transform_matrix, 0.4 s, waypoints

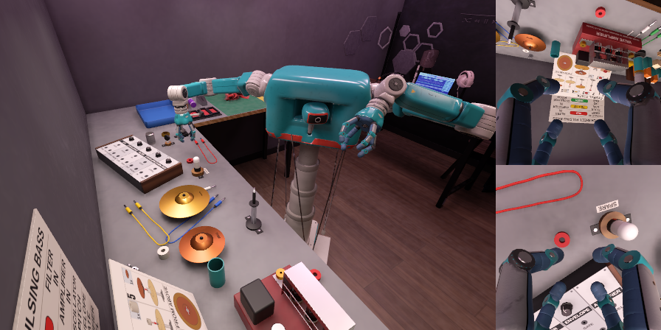R 241 -560 155, 4 10 -99, 98 -18 2, 47, tips 0 -31 123, 30 0 123, 0 30 123, -30 0 123. L 453 165 358, 70 -35 -62, -14 79 -60, 59, tips 0 36 123, 36 0 123, 0 -36 123, -36 0 123. Base. Camera 1176 116 725, -78 -30 -55, -36 93 0
right matrix: 0.179 0.983 0.043 0.241 0.978 -0.182 0.100 -0.560 0.106 0.024 -0.994 0.155; gripper: 0.047; thumb: 0.000 -0.031 0.123; index: 0.030 0.000 0.123; middle: 0.000 0.030 0.123; ring: -0.030 0.000 0.123
left matrix: -0.695 -0.144 0.704 0.453 -0.514 0.785 -0.346 0.165 -0.503 -0.602 -0.620 0.358; gripper: 0.059; thumb: 0.000 0.036 0.123; index: 0.036 0.000 0.123; middle: 0.000 -0.036 0.123; ring: -0.036 0.000 0.123
base: 0.000 0.000 0.000

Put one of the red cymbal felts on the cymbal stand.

right matrix: 0.180 0.984 0.008 0.223 0.984 -0.180 0.001 -0.571 0.002 0.008 -1.000 0.082; gripper: 0.048; index: 0.031 0.000 0.123; middle: 0.000 0.031 0.123; ring: -0.031 0.000 0.123
left matrix: -0.794 -0.469 0.386 0.417 -0.546 0.830 -0.114 0.185 -0.267 -0.302 -0.915 0.259; gripper: 0.060
